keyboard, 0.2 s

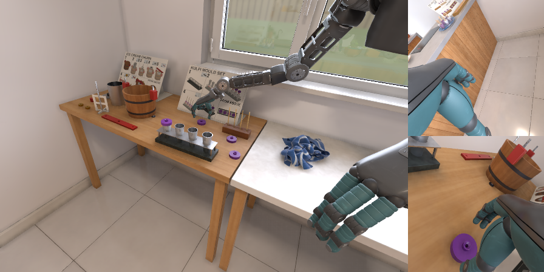R 18 513 1018, -1 100 0, -99 -1 13, 71, tips 15 4 124, 24 90 125, 6 90 125, -10 40 66. L 221 225 165, 0 100 0, 97 0 23, 96, tips 15 12 123, 21 -106 124, 4 -106 125, -13 -107 122. Base. Camera 562, 3 54 84, 100 -6 0

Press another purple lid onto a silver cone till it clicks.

R> a1 f19 x18 thumb 0 3 0 index 0 -2 0 middle 0 -2 0 ring 0 0 -1
